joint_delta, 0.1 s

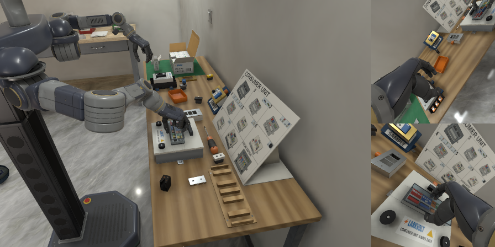R joints 34 90 -108 104 44 -64 87, 514 -98 84, 3 2 -100, 100 1 3, 49, tips 15 11 124, 23 75 125, 7 75 125, -10 43 56, -22 42 51. L joints 101 101 -86 102 119 -58 -28, 402 406 227, 0 0 -100, -90 43 0, 37, tips 15 -21 124, 24 -72 126, 6 -73 125, -10 -40 66, -21 -39 59. Torso joints 601. Base. Camera 441 -902 656, 12 82 -56, 99 -16 -4

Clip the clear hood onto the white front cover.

R499488492496486503504485t503543488i498479495m499480494r500499500l501499501 L499500499499500500500501t500500500i500500500m500499500r500500500l500500501 B500500500
